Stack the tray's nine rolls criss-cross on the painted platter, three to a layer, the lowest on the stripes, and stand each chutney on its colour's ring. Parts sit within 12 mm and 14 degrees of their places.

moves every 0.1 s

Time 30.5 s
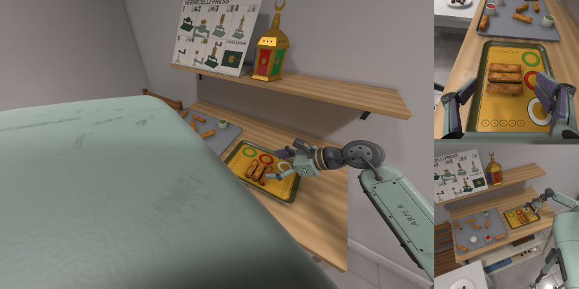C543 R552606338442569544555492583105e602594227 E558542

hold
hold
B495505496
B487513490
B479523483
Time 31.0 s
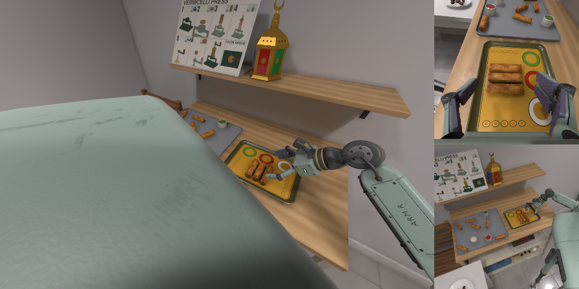C542 R551606338442569544555492583105e601594227 E558542

B472530478
B468534474
B467536473
B469534475
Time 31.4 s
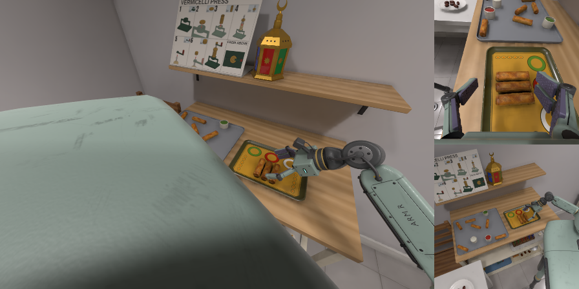C542 R552606338442569544554492583105e602595227 E558542

B473529478
B480521483
B488513490
hold
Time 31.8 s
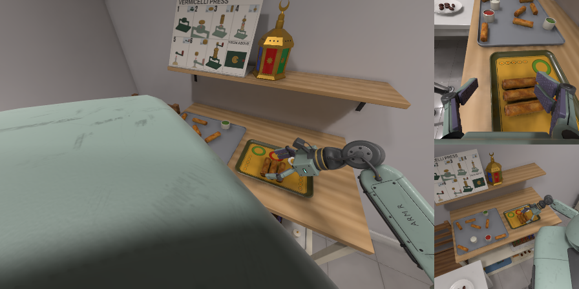C542 R552606338442569544555492583105e602595227 E558542

B500500499
B500500499
B498501499
B497503499
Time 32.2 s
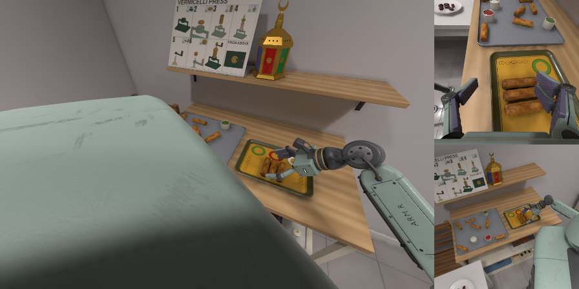C543 R552606338442569544555492583105e602594227 E558542

B497504498
B496504497
B495504496
B495505496
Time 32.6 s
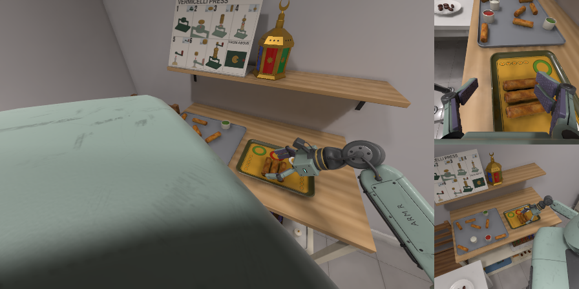C543 R552606338442569544554492583105e602594227 E558542

B495506496
B495506496
B494506495
B493506495
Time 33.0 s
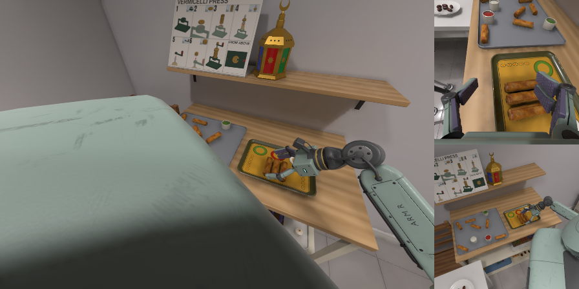C543 R552606338442569544554492583105e602594227 E558542

B493507495
B493507494
B493508494
B493508494
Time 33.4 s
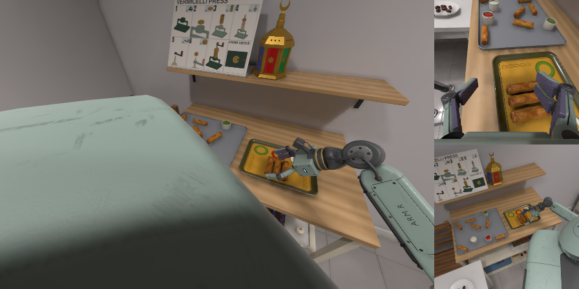C543 R552606338442569544555492583105e602594227 E558542

B493508494
B493507494
B493507494
B492508494
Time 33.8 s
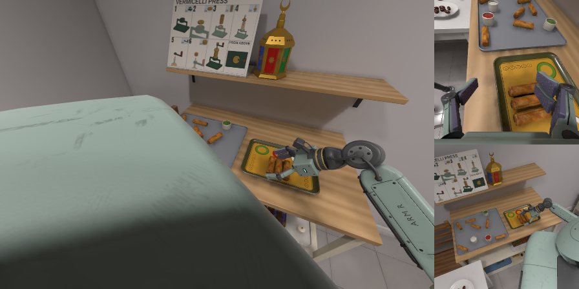C542 R552606338442569544555492583105e602594227 E558542

B492508494
B493507495
B494507495
B494507495
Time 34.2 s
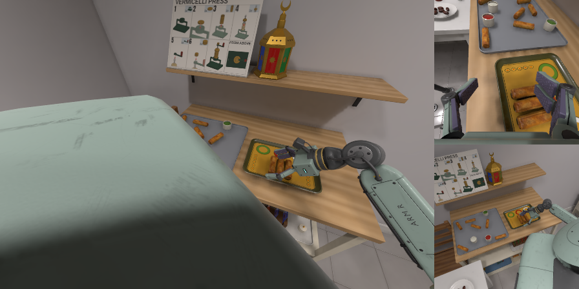C542 R552606338442569544555492583105e602594227 E558542

B494506495
B494506495
B495505496
B495505496
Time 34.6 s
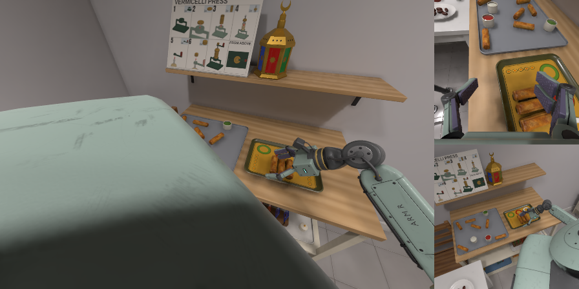C543 R552606338442569544555492583105e602594227 E558542

B495505497
B496504497
B497503498
B498502498
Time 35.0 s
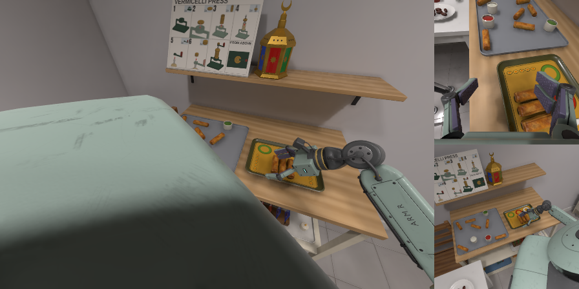C543 R552606338442569544555492583105e602594227 E558542

B498502498
hold
hold
hold
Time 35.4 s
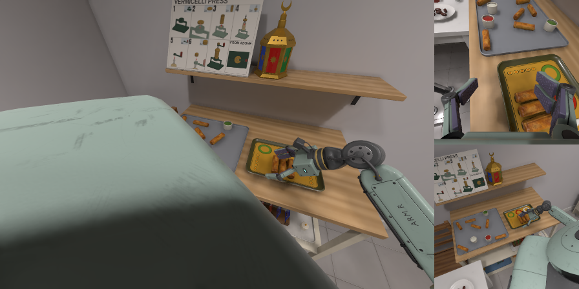C543 R552606338442569544554492583105e602594227 E558542

hold
hold
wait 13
R499500501500501500509
R494499508500503500500
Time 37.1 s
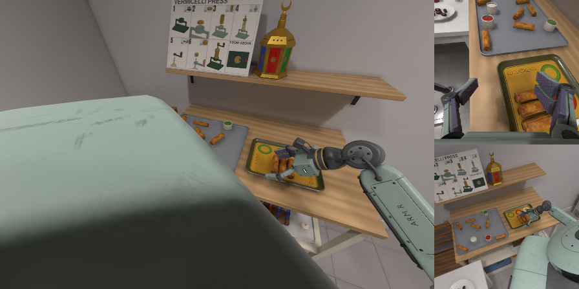C543 R551606338443569544555492583107e602594227 E558542

R487499516500506500500
R478500527500511500500
R471501536501515500500
R467501540501517500500
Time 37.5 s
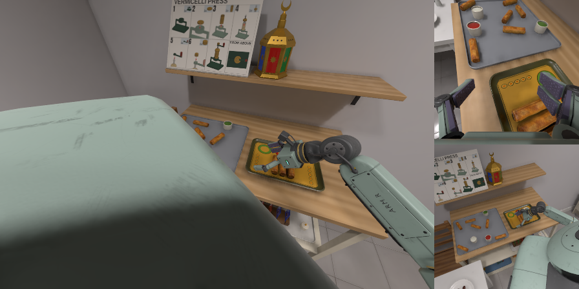C543 R543606349450569553567492574114e603588235 E558542

R467501540501517501500
R466501541501517501500e498474545
R467501541501517500500e493478552
R466501541502518500500
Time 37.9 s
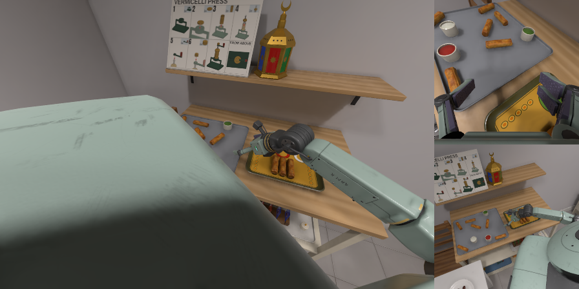C543 R528607367464569564583492555114e602577255 E558542

R466500541502518500500
R467500541501517500500
R467500541501517500500
R467501541502518500500
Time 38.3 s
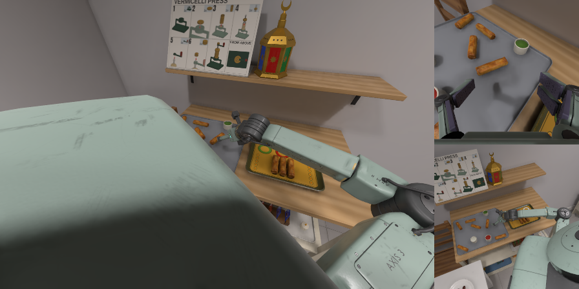C543 R513607385482568571595492532114e592571282 E558542

R467501541502518500500
R467500541501518500500
R467501541501518500500
R466501541501517499500
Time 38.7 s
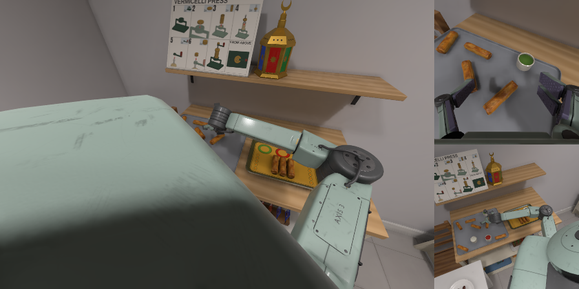C543 R499608403501567575600492506114e572570306 E558542

R467501540501517499500
R467502540501518500500
R467504540501518500500
R468508539501517499500
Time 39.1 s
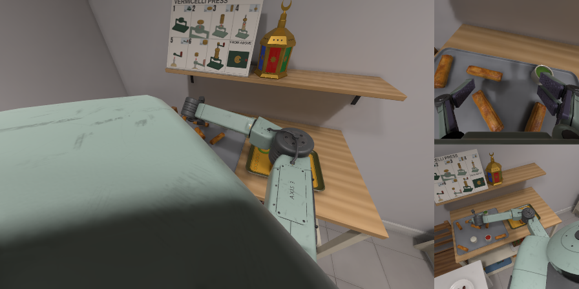C543 R484609421520566572598492480114e544570323 E558542

R470511536501515499500
R477513527501512499500
R485512517501508500500
R493507509501504500500
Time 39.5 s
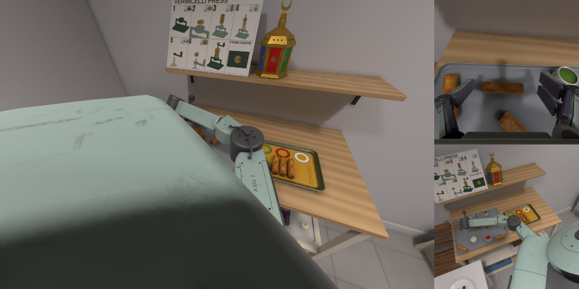C543 R473614433534566567592491463114e518574329 E558542

R499503503
hold
hold
hold
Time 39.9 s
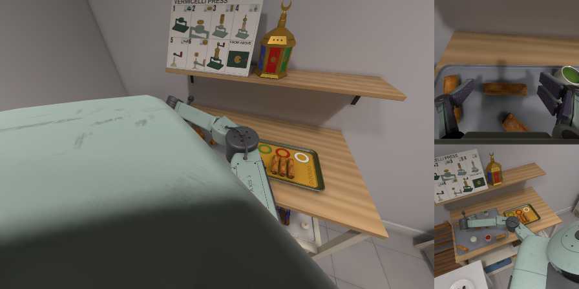C543 R473614434534565568592491462114e516574329 E558542

hold
R501501500
hold
R500501500
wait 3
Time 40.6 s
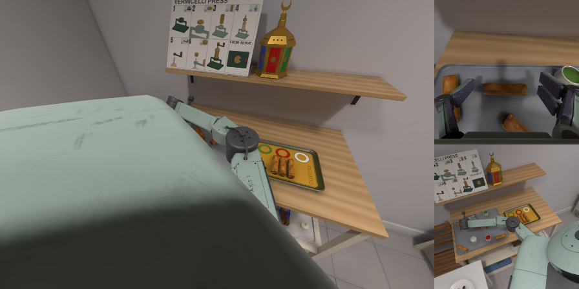C543 R473615434534565568592491462114e517575329 E558542

R501506500
R501512500
R501515501
R500513501500499500481
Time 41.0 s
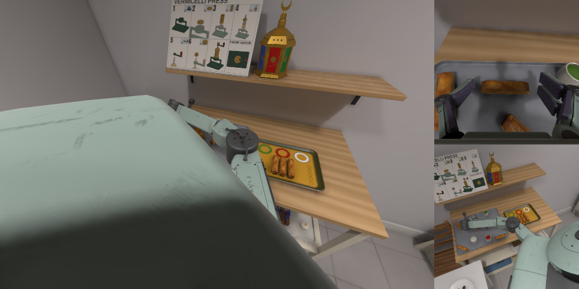C543 R474619434534565567592491462114e517577329 E558542

R500509501
R500505501
R500502500
hold
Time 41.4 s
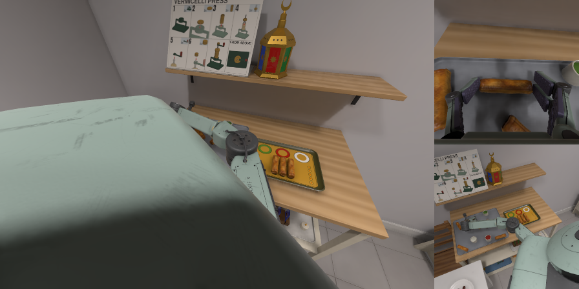C543 R474622434534565568592491463098e517578329 E558542

hold
R500501500500500500496
hold
hold
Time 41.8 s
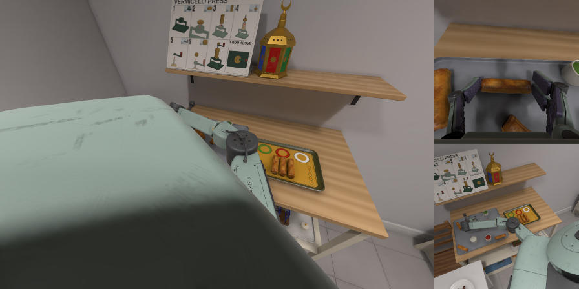C542 R474622434534565568592491463095e517578329 E558542

hold
R500501501500500500495
hold
R500501500
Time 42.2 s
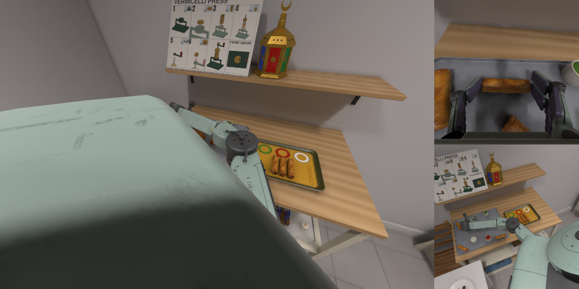C542 R473621434534565568592491462091e517578329 E558542

hold
hold
R500501500500500500496
hold
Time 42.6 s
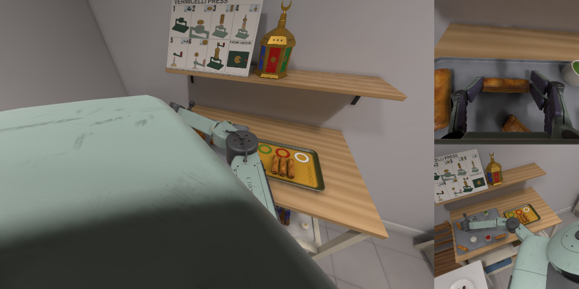C542 R473621434534565568592491462089e517578329 E558542

hold
hold
R501501501500500500495
hold
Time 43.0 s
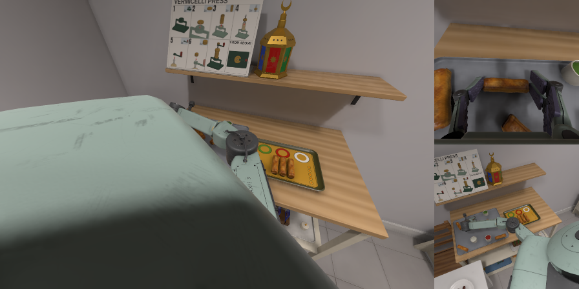C542 R474621434534565568592491462087e517578329 E558542

hold
hold
hold
hold
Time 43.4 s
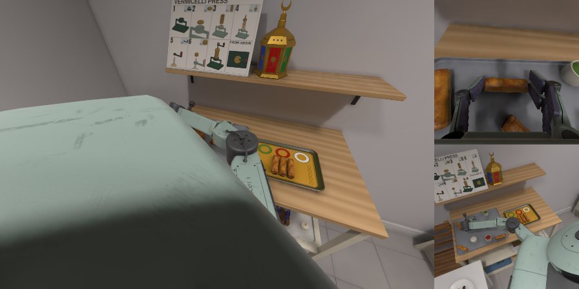C542 R474621434534565568592491462084e517578329 E558542

R500493500
R502483499
R509471493
R519466485
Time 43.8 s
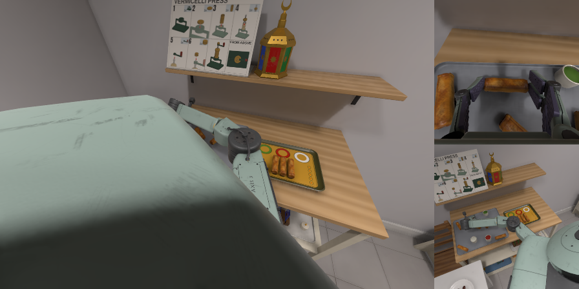C543 R475615433534565568592491463084e520574329 E558542

R531474477
R538487472
R542494468499500501500
R542497468
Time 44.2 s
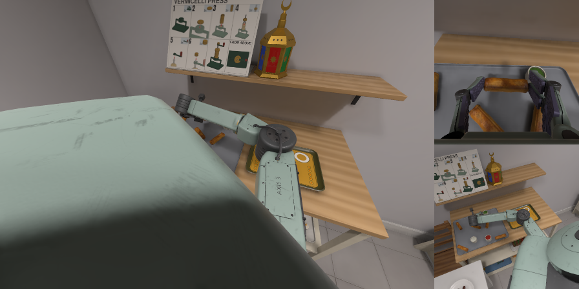C543 R490607421533565568593492463084e541569324 E558542

R543498467499500500500
R543499468
R544499467500499500500
R543499467
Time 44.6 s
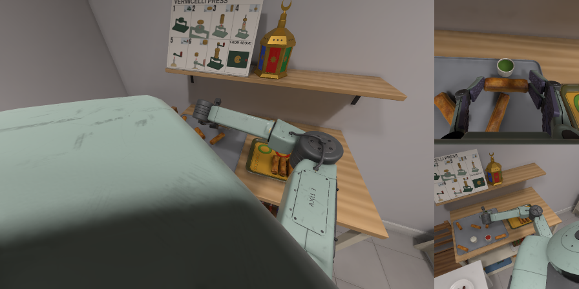C543 R509606407532565569593492464084e563568313 E558542

R543499467499500500500e542494466
R542498468
R542498468499500500500
R544498467
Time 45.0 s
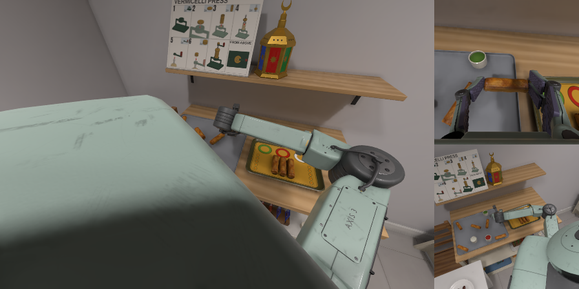C543 R527605392532565569593492465084e581567297 E558542

R543499467
R543499467
R542499468499499500500
R543498467
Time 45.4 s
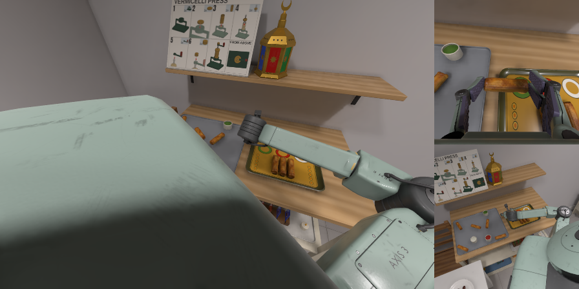C543 R546605378531566569593491466084e595568276 E558542

R542498467
R542499467500500500500
R541502469
R538506471e509507446
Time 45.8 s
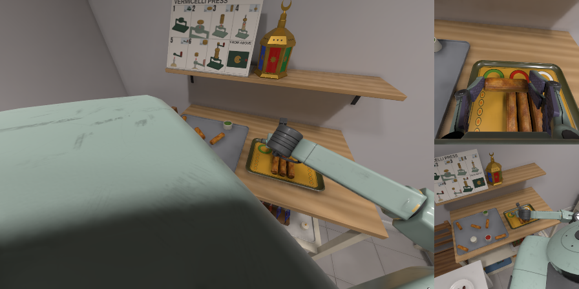C543 R564604364531566569594492466084e602571252 E558542

R528511479e505507460
R516513488
R507509495
hold
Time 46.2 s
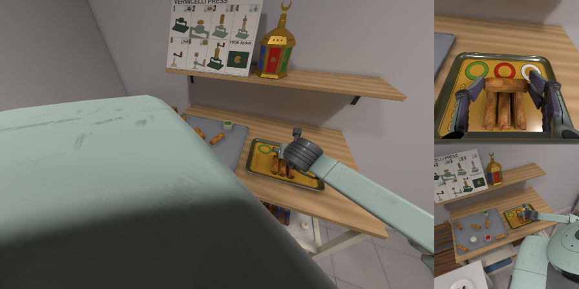C543 R573609357531566569594492466084e604574240 E558542

hold
hold
R500508501500499500500
R500515502
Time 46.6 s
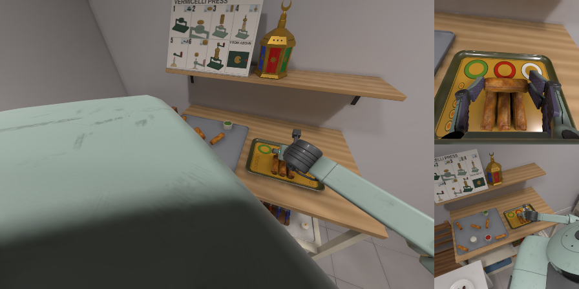C543 R573611357530566569594491467084e604575240 E558542

R501515502500499499500
R500511501500499499522
R499506500
hold
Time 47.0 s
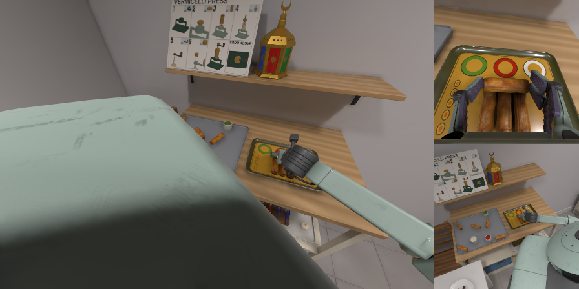C543 R573615358530565569594491468091e604578240 E558542

R500500500
hold
hold
hold
hold
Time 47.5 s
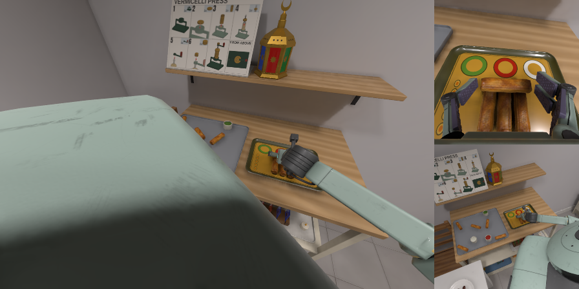C543 R573615358530565569594491468106e604578240 E558542

R500492499
R497483499
R486476504500503501500
R474475511500506501508
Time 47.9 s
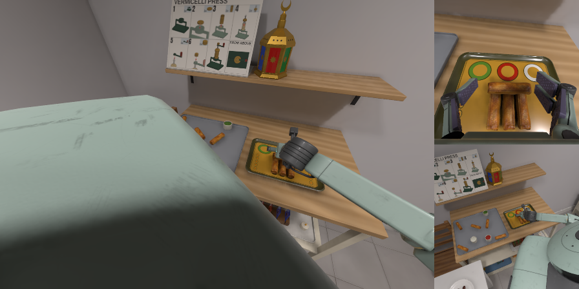C542 R569607359532566568593492465106e604574243 E558542

R463484518500508500500e491478556
R457493523500509500500
R455499524500510500500
R455502525500510500500
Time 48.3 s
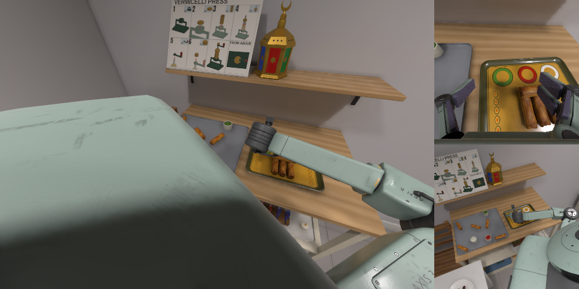C543 R550605368541566563587492452114e597567269 E558542

R454503525500510500500
R454503525500509500500
R453503524500509500500e454487557
R455503524500509500500e451480549
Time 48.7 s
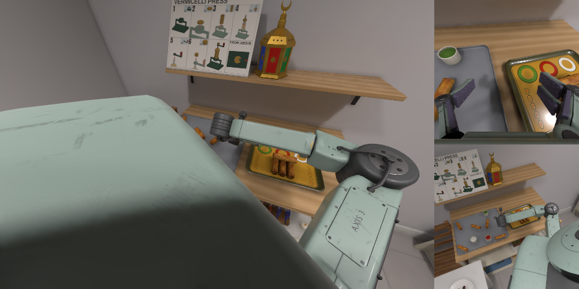C543 R530606379550566556579491440114e580563297 E558542

R455502524500509500500e448476542
R455502524500509500500e447485538
R454502524500509500500e444496536
R455503523500509501500e443495530
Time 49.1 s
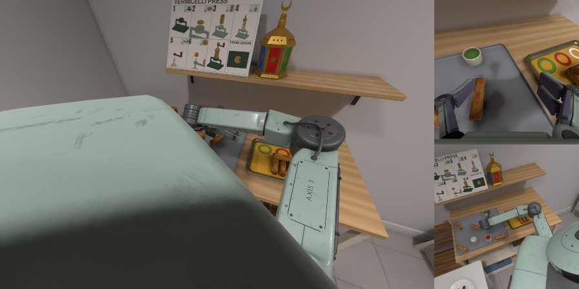C543 R510607390558566548569491429114e556557315 E558542

R456503524500509501500e442497525
R455502524500509500500e439504522
R454505524500509500500e434505518
R455506524501509500500e432507513
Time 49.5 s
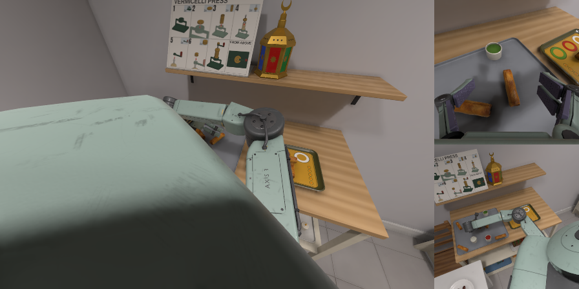C543 R490609401564566538558491419114e528557325 E558542

R456508524501508501500
R460513522500507501500
R469515517500506500500
R479513511501504500500
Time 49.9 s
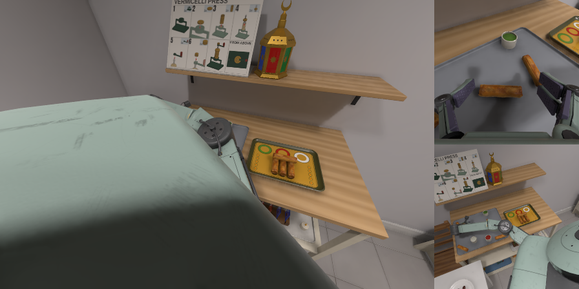C543 R475613409568567531548491413114e499566327 E558542

R492508506
hold
R500501501
hold
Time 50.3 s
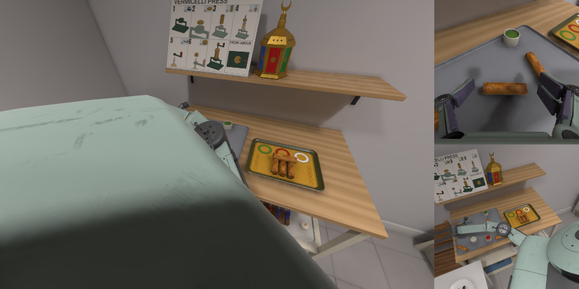C543 R473615410568566531548492412114e495568326 E558542

R500501500
R501507501
R501512501499500499500
R501515501
